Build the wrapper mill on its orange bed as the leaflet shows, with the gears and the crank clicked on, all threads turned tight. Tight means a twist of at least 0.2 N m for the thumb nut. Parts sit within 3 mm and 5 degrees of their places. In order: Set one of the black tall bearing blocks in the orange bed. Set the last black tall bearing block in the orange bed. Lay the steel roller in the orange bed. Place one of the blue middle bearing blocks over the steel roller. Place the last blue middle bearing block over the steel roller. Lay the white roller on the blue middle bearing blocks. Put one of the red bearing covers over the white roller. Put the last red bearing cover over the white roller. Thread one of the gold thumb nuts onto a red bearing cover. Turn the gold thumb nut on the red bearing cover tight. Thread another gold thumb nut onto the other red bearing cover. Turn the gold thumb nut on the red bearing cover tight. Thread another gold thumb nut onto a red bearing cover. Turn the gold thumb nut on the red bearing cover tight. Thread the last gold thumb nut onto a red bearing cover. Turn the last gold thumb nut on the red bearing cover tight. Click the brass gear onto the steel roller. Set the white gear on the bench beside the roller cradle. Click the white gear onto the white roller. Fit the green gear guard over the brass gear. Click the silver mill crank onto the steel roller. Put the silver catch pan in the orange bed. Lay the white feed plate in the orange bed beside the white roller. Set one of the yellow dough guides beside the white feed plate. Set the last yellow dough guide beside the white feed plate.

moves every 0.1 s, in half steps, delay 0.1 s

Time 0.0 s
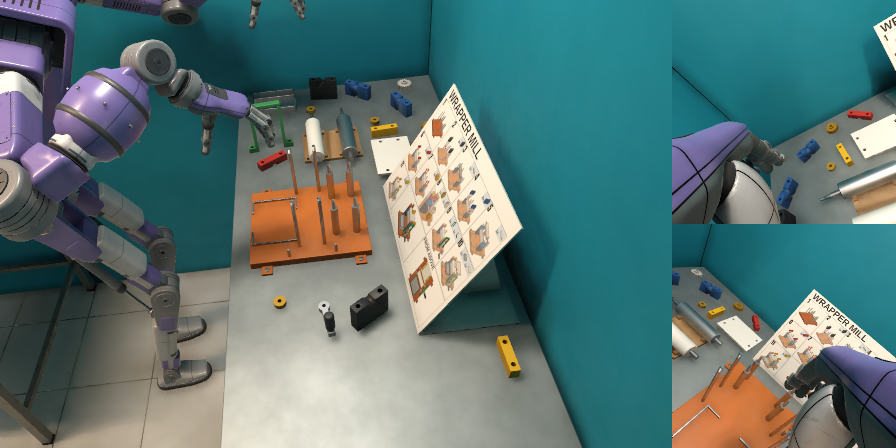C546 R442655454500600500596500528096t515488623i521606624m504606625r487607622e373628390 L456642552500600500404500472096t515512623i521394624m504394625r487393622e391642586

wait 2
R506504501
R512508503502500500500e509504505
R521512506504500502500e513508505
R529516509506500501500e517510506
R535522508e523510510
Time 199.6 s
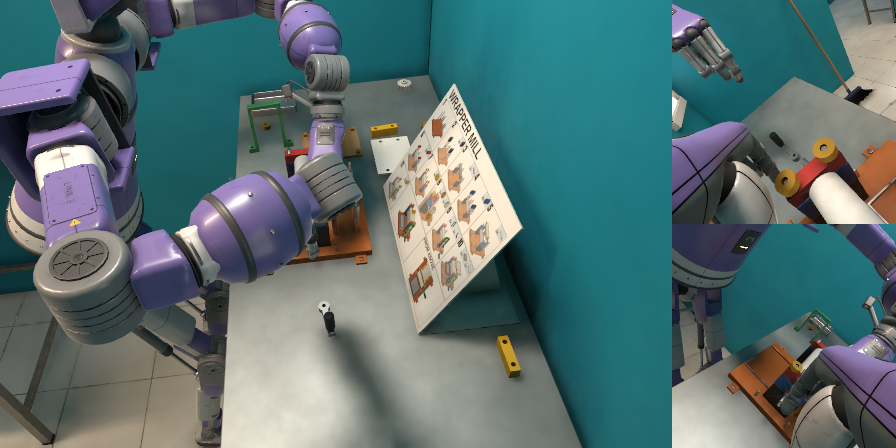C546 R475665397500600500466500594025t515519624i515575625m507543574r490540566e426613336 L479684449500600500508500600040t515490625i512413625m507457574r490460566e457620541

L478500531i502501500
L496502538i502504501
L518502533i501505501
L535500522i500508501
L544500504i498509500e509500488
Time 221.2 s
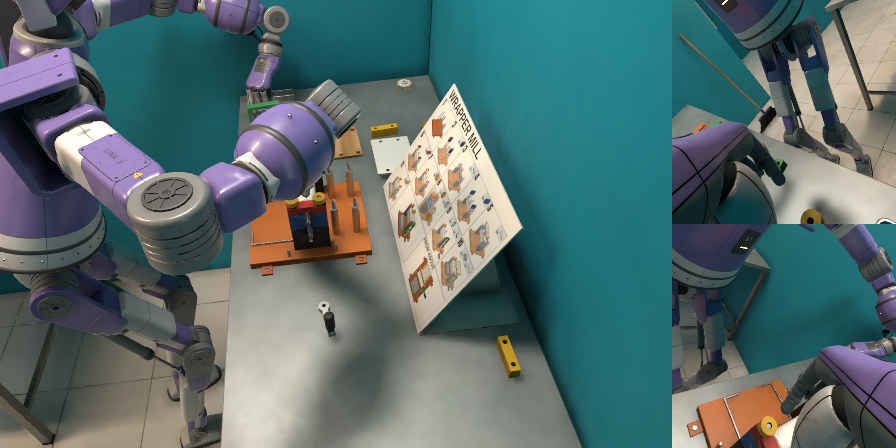C546 R469665433500600500436500577025t515519624i515575625m507543574r490540566e444614359 L436706560500600500543500590036t515488624i515419625m506457574r490460566e384629573

hold
hold
L500516500t500493500i500505500
L498532499501498503500
L499544497i500505500
L499544497500500500500t500496500i500505500
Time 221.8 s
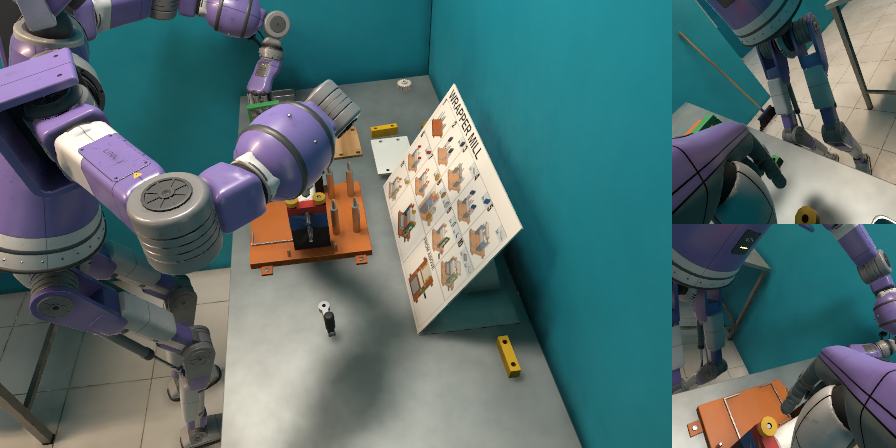C546 R469665433500600500436500577025t515519624i515575625m507543574r490540566e444614359 L436710559499600500542500591028t515483624i515423625m506457574r490460566e385631572

L498542499t500497500i500505500
L500534500t500497500i500505500
L500524500t500496500i500505500
L500516500t500496500i500505500
Lt500496500i500505500
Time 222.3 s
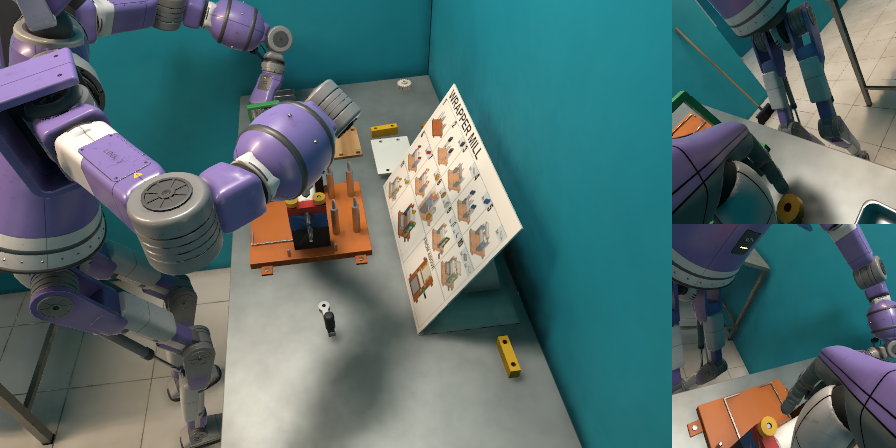C546 R469665433500600500436500577025t515519624i515575625m507543574r490540566e444614359 L436719559500600500542500591020t515478624i515430625m506457574r490460566e387637569

Lt500496500i500505500
Lt500496500i500505500
Lt500496500i500505500
Lt500496500i500505500
Lt500497499i500503499
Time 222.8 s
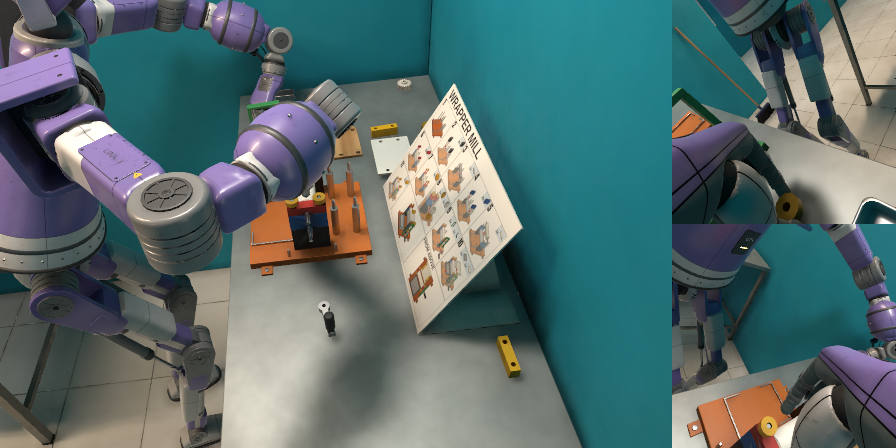C546 R469665433500600500436500577025t515519624i515575625m507543574r490540566e444614359 L436719559500600500542500591012t515473625i515436626m506457574r490460566e387637569

Lt501491497i501509497m500500498r500500498
Lt501484496i502515495m500500497r500500497
Lt502483495i503516494m500500497r500500497
Lt502483495m500500497r500500497
Lt502483495i503516495m500500497r500500497
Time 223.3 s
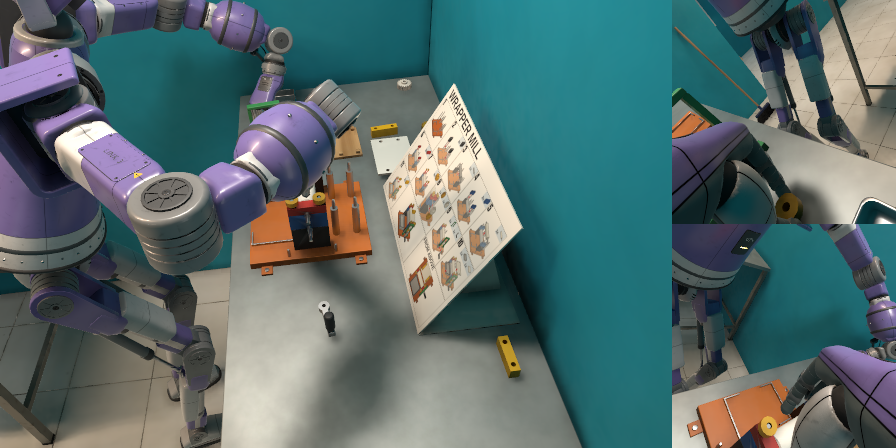C546 R469665433500600500436500577025t515519624i515575625m507543574r490540566e444614359 L436719559500600500542500591009t515471624i516438625m506456571r490460563e387637569

Li502516495m500500497r500500497
L500496500m500500497r500500497
L500480500
L500456500m500500497r500499497
L500428500500498500500e482456523
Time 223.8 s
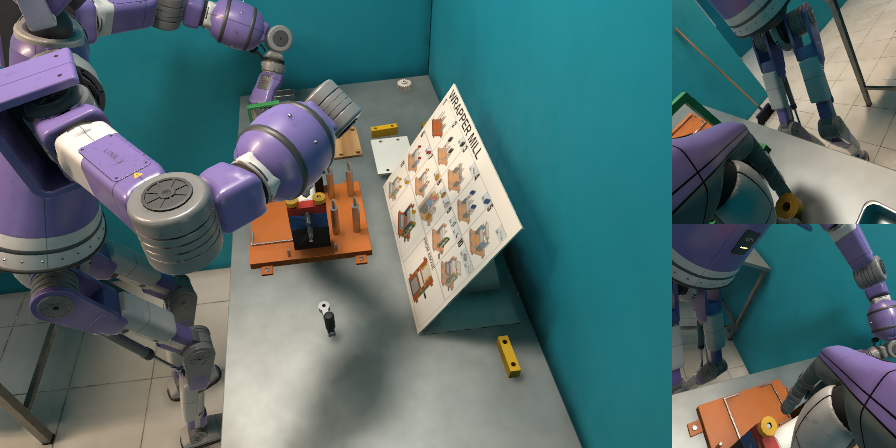C546 R469665433500600500436500577025t515519624i515575625m507543574r490540566e444614359 L436716559500600500542500591009t515471624i516438625m506456567r490459559e387636570

L500406500500496500500t503483495m500500497e478446526
L500390500500496500500m500499498r500499499e475442524
L500380500500494500500e476444520
L500376500499494502500e476446516
L500378500499494502500e480450511
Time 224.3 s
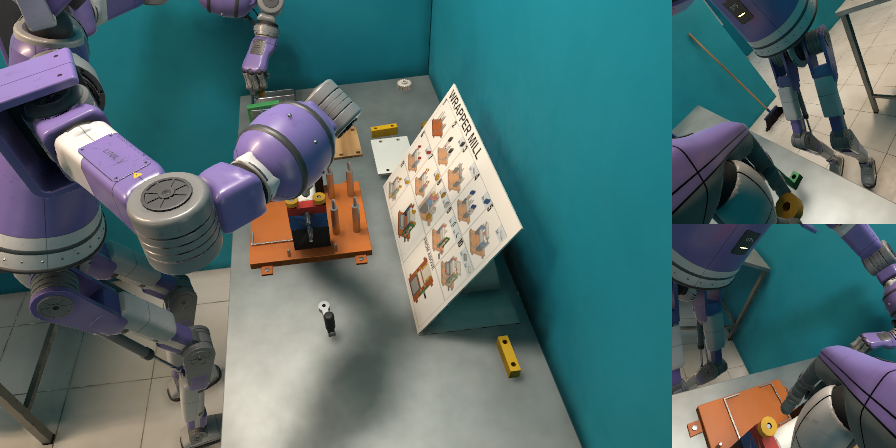C546 R469665433500600500436500577025t515519624i515575625m507543574r490540566e444614359 L436687559500600501538499592010t515471624i516438625m506455563r490458556e379620576

L500378500499494502500e483452508
L500380500500494500500e487452505
L503388493498494499500e493458501
L508398482498492499500e501462498
L512416466499490502500e504468495
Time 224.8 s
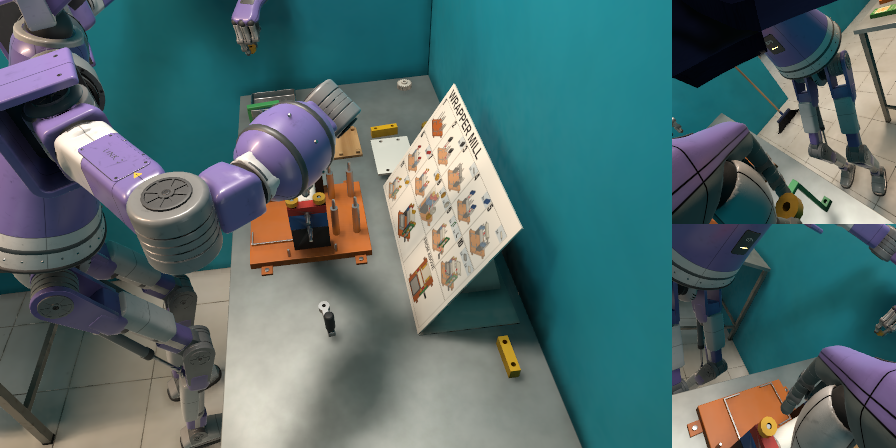C546 R469665433500600500436500577025t515519624i515575625m507543574r490540566e444613359 L436659558500600500534500594010t515471624i516438625m506455563r490458556e376611578

L518434449499488502500e511474494
L524452428500486500500e515474491
L529470412500482500500
L534484399500480500500
L538498390498478499500
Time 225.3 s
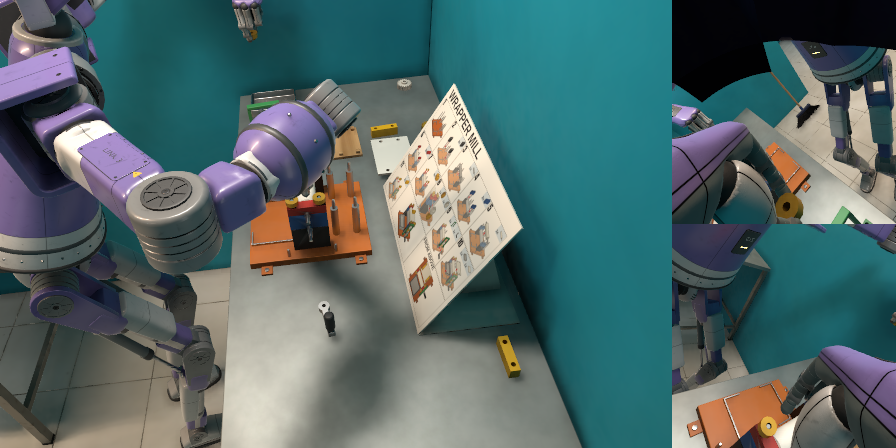C546 R469665433500600500436500577025t515519624i515575625m507543574r490540566e444613359 L442645541500600501521499598010t515471624i516438625m506455563r490458556e379603576

L539502384498478499500e539488480
L539502382498478499500e543482475
L539500382498478499500e547482470
L539502384498478499500e552488466
L539502384498478499500e554486460
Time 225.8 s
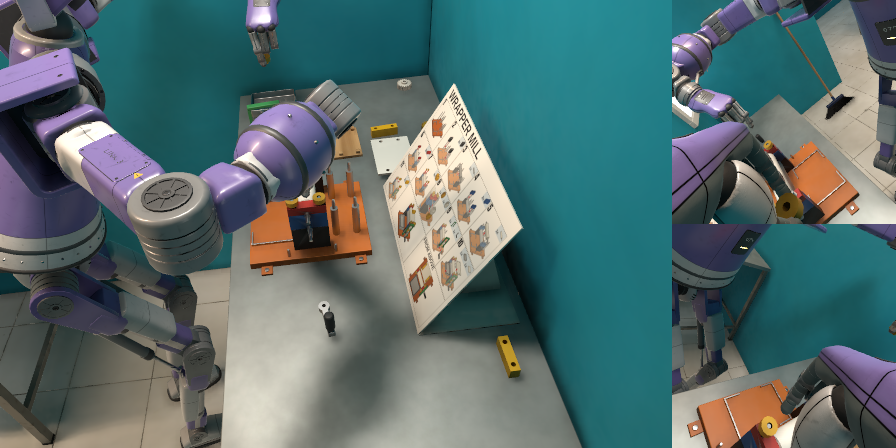C546 R469665433500600500436500577025t515519624i515575625m507543574r490540566e444613359 L453645508499600500500500600010t515471624i516438625m506455563r490458556e393599568

L539508388498478499500e553488457
L533528408499478497500e544492462
L524548428499480497500
L514576456499482497500
L509596478499486497500
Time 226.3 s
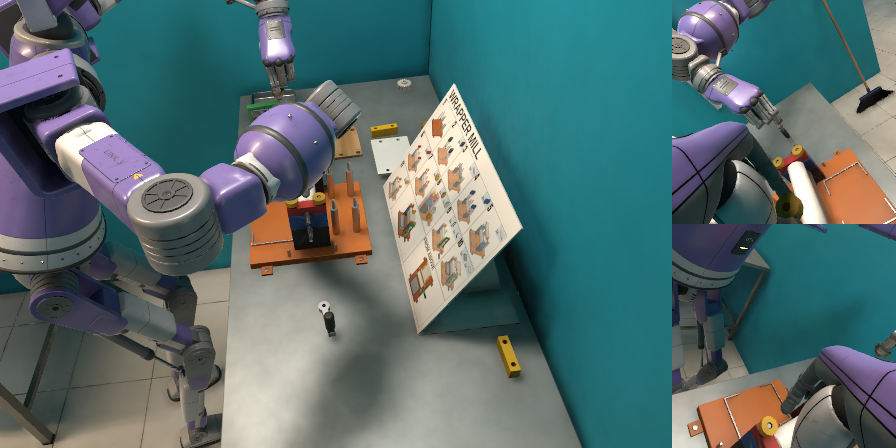C546 R469665433500600500436500577025t515519624i515575625m507543574r490540566e444614359 L460654486500600500481500598010t515471624i516438625m506455563r490458556e404599559

L504608491500488500500e512544498
L501602498500490500500e510540498
L500584500e504534500
L499566502
L502532501501498498500
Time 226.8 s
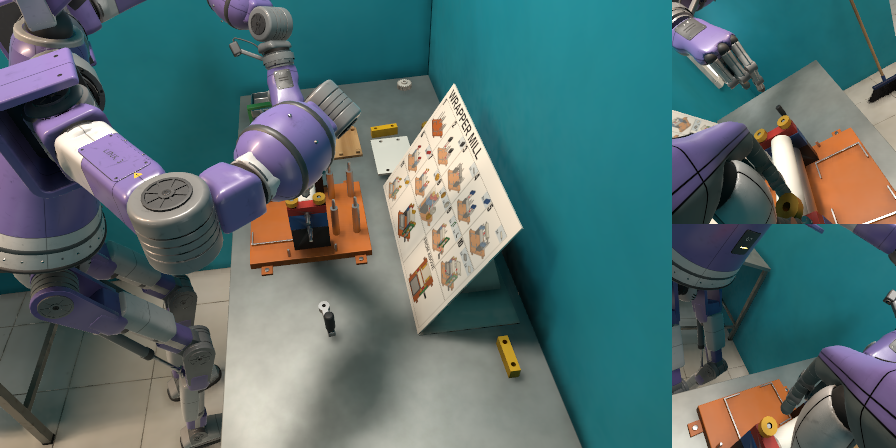C546 R469665433500600500436500577025t515519624i515575625m507543574r490540566e444614359 L460676485500600500475500597010t515471624i516438625m506455563r490458556e406608559

L500512500
hold
hold
L500500500498500499500
L500504500
L500504500498500499500
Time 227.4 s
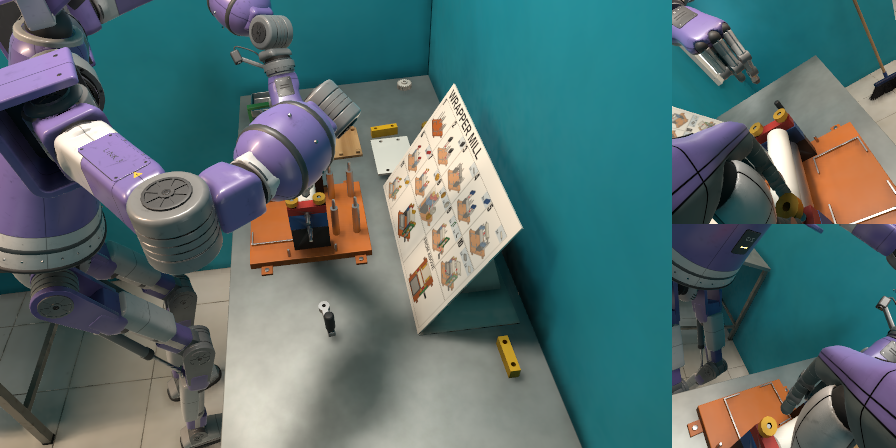C546 R469665433500600500436500577025t515519624i515575625m507543574r490540566e444613359 L461679485500600500474500596010t515471624i516438625m506455563r490458556e406610559

L501504498
L501504498
L500506500
L500506500
L500506500
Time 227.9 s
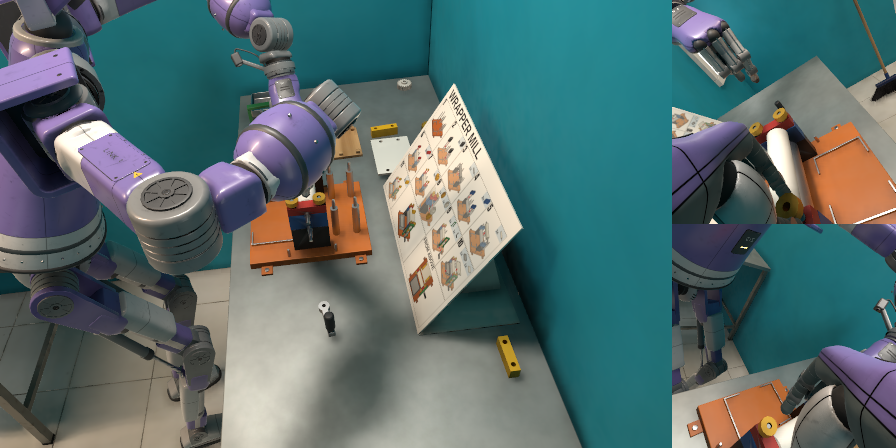C546 R469665433500600500436500577025t515519624i515575625m507543574r490540566e444613359 L461681485501600499474501596010t515471624i516438625m506455563r490458556e406612559

L500508500
L500510500
L500510500
L500510500
L500508500
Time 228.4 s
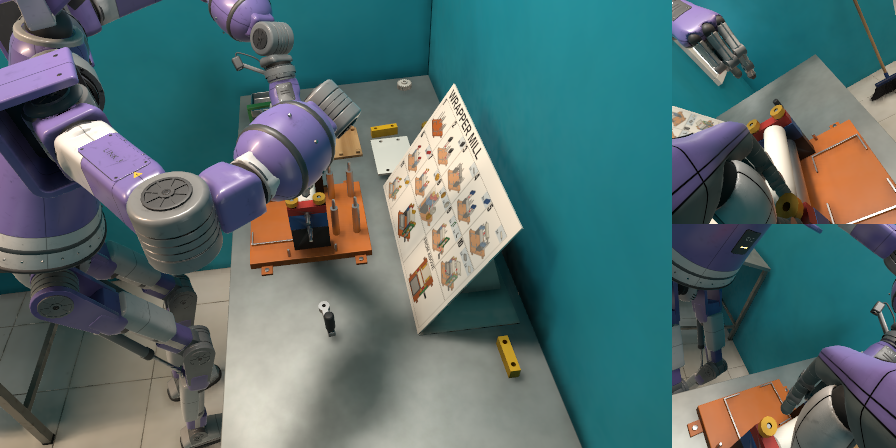C546 R469665433500600500436500577025t515519624i515575625m507543574r490540566e444613359 L461683485501600499474501596010t515471624i516438625m506455563r490458556e406613559

hold
hold
L499506502500538500500
L499506502500578500500e529546467
L499506502499598502500
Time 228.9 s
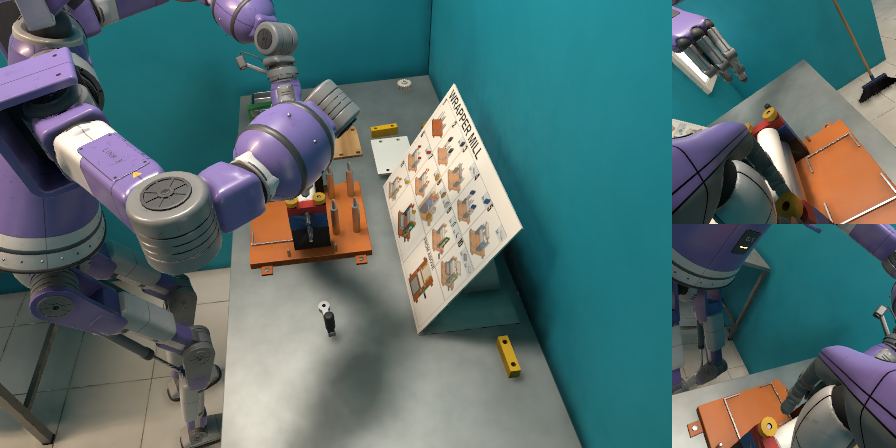C546 R469665433500600500436500577025t515519624i515575625m507543574r490540566e444613359 L461683485501600499491501600010t516471624i515437625m506455563r490458556e407615558

L500506500499598502500
L497506501500600500500e554518419
L497506501502600501500
L499506502502600501500
L499506502502598501500
